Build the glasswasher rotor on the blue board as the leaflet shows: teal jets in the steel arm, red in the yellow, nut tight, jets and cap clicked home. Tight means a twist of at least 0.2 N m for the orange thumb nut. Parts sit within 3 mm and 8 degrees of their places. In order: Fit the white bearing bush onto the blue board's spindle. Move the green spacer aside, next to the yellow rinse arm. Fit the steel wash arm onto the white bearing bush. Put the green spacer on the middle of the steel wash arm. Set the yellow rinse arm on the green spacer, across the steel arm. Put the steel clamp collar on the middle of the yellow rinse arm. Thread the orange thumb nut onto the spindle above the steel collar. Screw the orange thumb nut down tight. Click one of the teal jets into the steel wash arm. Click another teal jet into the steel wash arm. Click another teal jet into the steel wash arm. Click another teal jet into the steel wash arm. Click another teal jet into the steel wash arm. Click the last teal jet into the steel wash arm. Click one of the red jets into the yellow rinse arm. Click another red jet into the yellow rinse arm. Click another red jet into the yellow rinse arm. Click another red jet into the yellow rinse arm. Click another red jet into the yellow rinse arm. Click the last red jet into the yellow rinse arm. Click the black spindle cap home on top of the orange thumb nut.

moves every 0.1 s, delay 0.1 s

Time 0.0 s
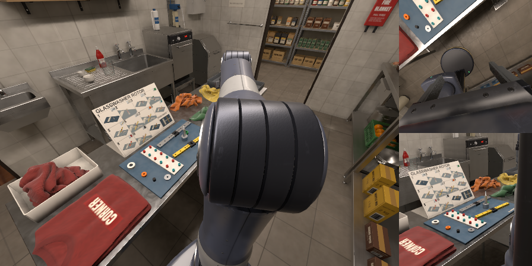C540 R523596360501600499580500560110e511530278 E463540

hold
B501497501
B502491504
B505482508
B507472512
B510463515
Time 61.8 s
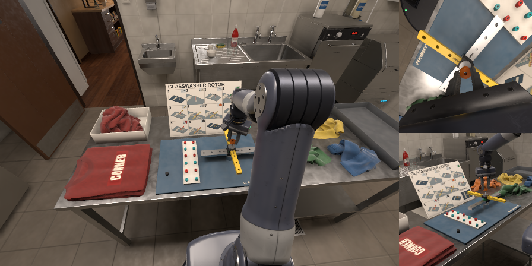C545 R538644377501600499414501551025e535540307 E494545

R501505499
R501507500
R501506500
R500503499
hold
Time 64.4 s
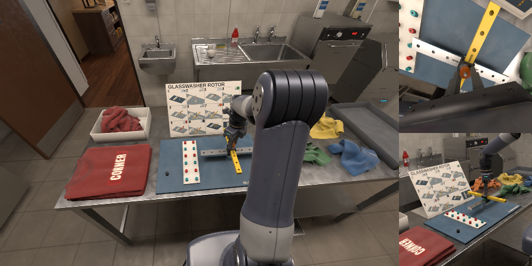C545 R539650377501600500583499556025e535541310 E494545

R500501499500557501500
R500501499500556500500
R500501499500557500500
R500501499500557501500
R500501499500556501500
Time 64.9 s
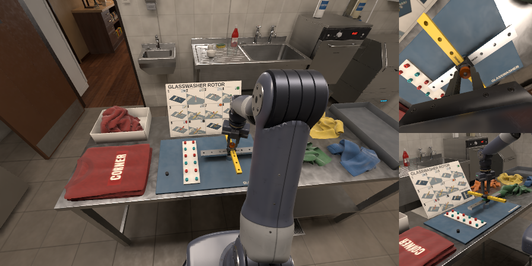C545 R539650377501600500589499455025e535541310 E494545

R500501499500557500500
R500501500500557500500
R500501500501556501500
R500501500501556500500
R500501500500556500500
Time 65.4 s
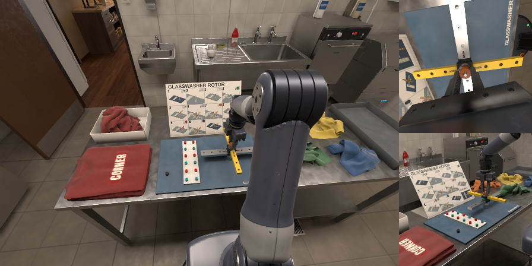C545 R538650377501600500504500400025e535541310 E494545

R500501500500556500500
R500501500500557500500
R500501500501556500500
R500500500501557500500
R500500500500552501500
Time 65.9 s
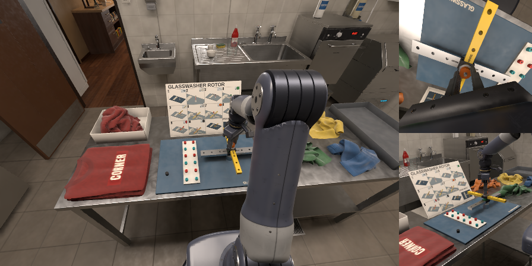C545 R538650377501600500415501448025e535541310 E494545

R500500500500532500500
R500500500500511500500
hold
hold
R500500500501500500515
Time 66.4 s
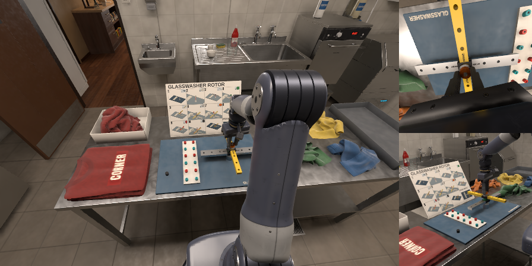C545 R538650377501600499403501474025e535542310 E494545

R500500500501500500510
R500500499
hold
hold
hold
R501499499500487500500
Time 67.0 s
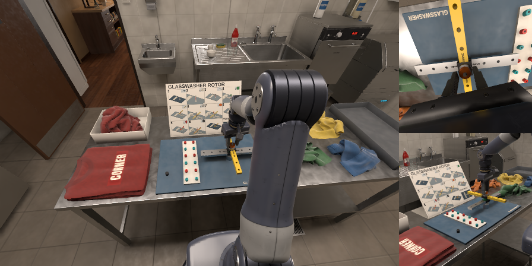C545 R538650377501600500403501474035e535541310 E494545

R501499499500465500500
R501499499500450500500
R501500499500445500500
R500500499500444500500
R500500499500444500500
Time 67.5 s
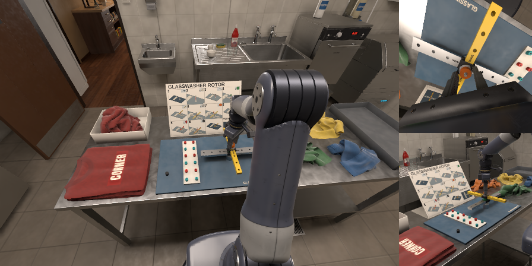C545 R539650377501600500448501415035e535541310 E494545

R500499499500444500500
R501499499500444500500
R501499499500444500500
R500500499500445499500
R500500500500444499500
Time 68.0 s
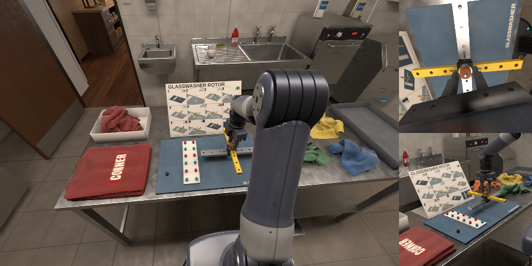C545 R539650377500600500549500413035e535541310 E494545

R500500500500444500500
R501499499500444500500
R501499499500444500500
R500499500500444500500
R500500500500444500500
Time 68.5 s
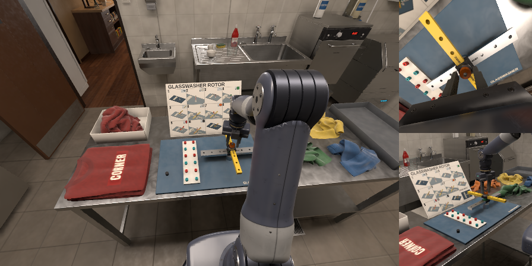C545 R539650377501600500600499500035e535541310 E494545

R500500499500444500500
R501500499500444500500
R501499499500445499500
R500499499500445499500
R500499499500444500500
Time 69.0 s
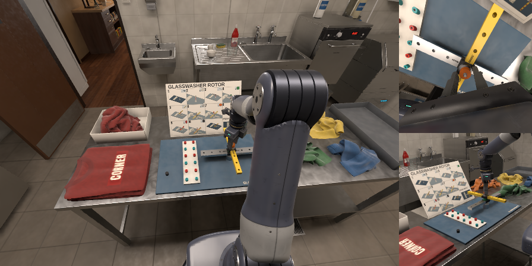C545 R539650377501600500550500587035e535541310 E494545

R500500500500444500500
R500500500500445500500
R500499499500444500500
R501499499500444500500
R501499499500444500500
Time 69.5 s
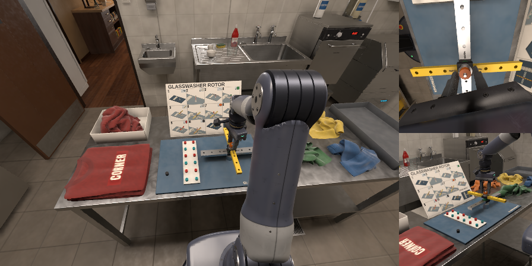C545 R539650377501600500448501586035e535541310 E494545

R500500499500457500465
R500500499501479500500
hold
hold
R500499500500513500500
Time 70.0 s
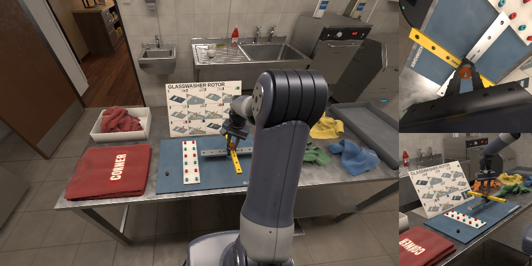C545 R539650377501600500413501550025e535541310 E494545

R500499500500535501500
R500499500500550501500
R500499500500556500500
R500499500500556500500
R500499500500555500500
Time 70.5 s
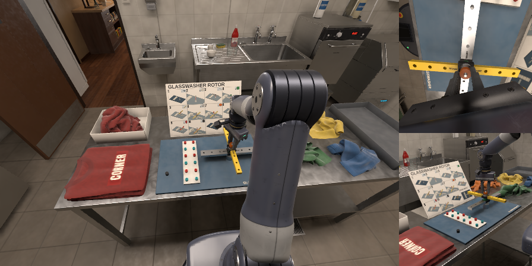C545 R539650377501600500473501596025e535541310 E494545

R501499500501556500500
R501499500501555500500
R501499500500556500500
R501499500500556500500
R501499500501556500500
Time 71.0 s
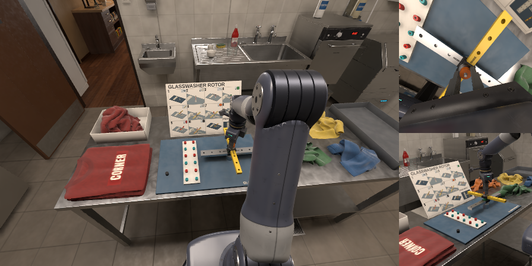C545 R539650377501600499570500571025e535542310 E494545

R501499500501556500500
R501499500500556500500
R501499500500555500500
R501499500501556500500
R501499500501556500500
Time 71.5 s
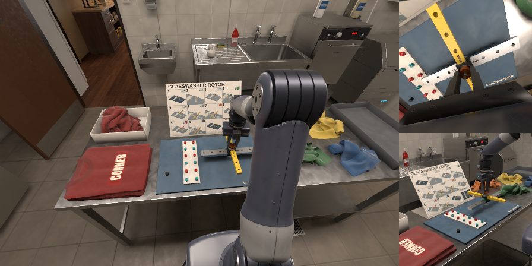C545 R539651377501600499596499474025e535542310 E494545

R501499500500556500500
R501499500500556500500
R501499499501556500500
R501499499500557500500
R501499499500556500500
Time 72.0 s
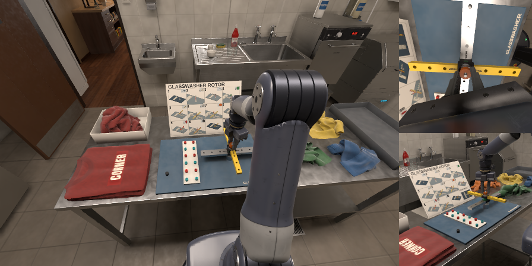C545 R539651377501600500524499403025e535541310 E494545

R500499499500555500500
R500499499500556500500
R500499500500555500500
R500499500500556500500
R500499500500556500500
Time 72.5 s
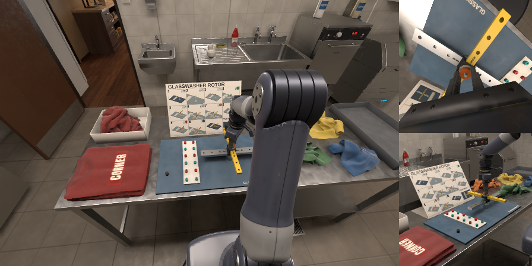C545 R539651377501600500427500431025e535542310 E494545

R500499500500543500500
R500499500500521500500
hold
hold
R500499500501500500514
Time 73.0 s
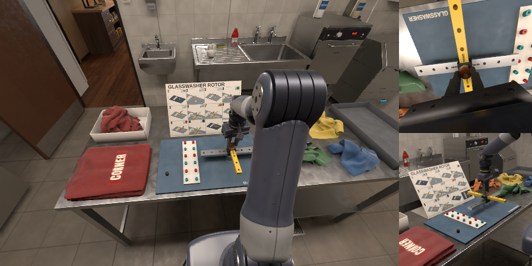C545 R539651377501600499403501475025e535542310 E494545

R500499500501500500510
R500500499500499500500
hold
R501500499500496500500
R501499499500477500500
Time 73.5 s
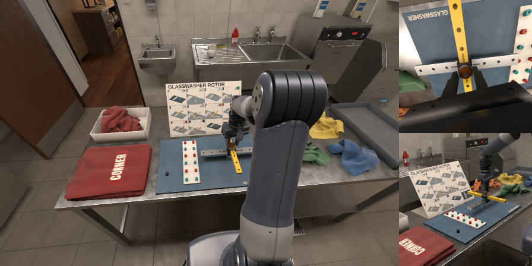C545 R538651377501600500404501474035e535541310 E494545

R501499499500455500500
R500499499500445500500
R500499499500444500500
R500499499500445500500
R501500499500444500500
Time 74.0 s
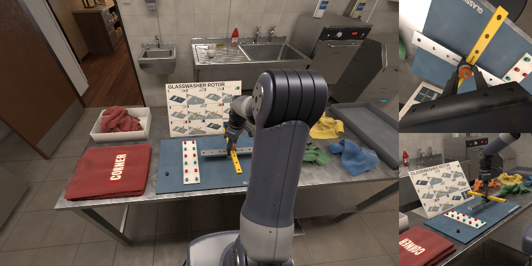C545 R539650377501600500457500410035e535541310 E494545

R501500499500443500500
R500500499500445500500
R500499499500445500500
R501499500500445500500
R501499500500445500500
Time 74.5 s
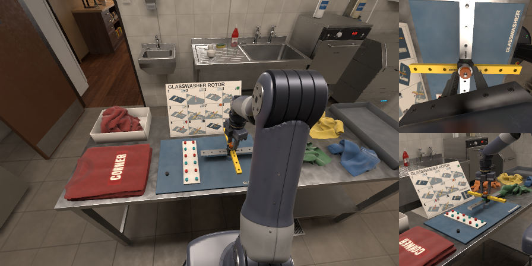C545 R539651377500600500558500418035e535541310 E494545

R500500499500443500500
R500500499500444500500
R500499499500445500500
R501499500500444500500
R501499500501443500500
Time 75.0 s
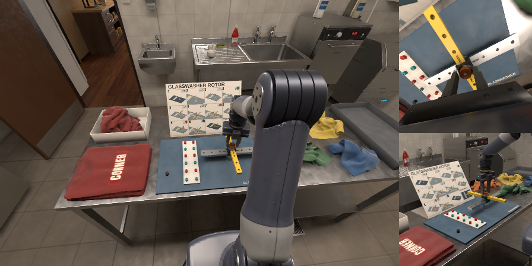C545 R539651377500600499599500510035e535542310 E494545

R500500499501444500500
R500500499500444499500
R500499499500444499500
R500499500500445500500
R501499499500444500500
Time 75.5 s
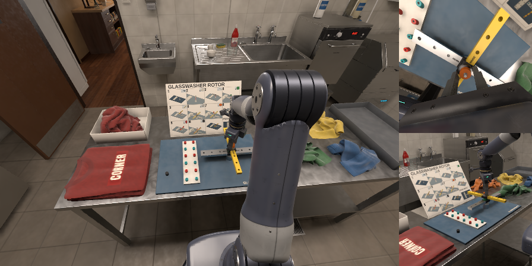C545 R539650377501600500540500592035e535541310 E494545

R501500499500444500500
R500500499500444500500
R500500500500444500500
R500499500500445500500
R500499499501447500465
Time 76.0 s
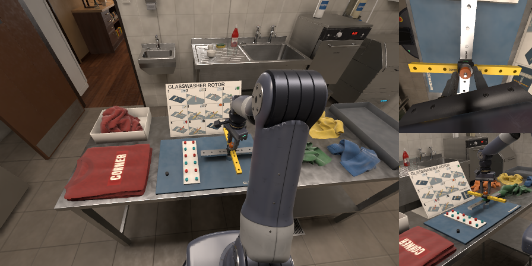C545 R539651377501600499440501580035e535542310 E494545

R500499499501467500500
R501499499500488500500
hold
R500500500500504500500
R500500500500524500500
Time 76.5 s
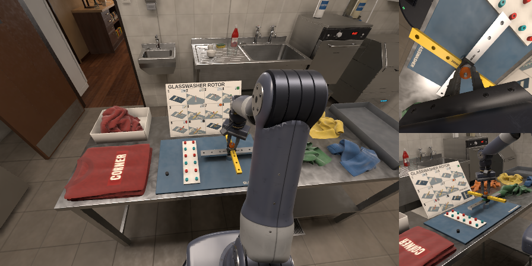C545 R539651377501600500414501550025e535541310 E494545

R500500500500545500500
R500500500500555500500
R501500500500556500500
R501500500500555500500
R501500500500555500500
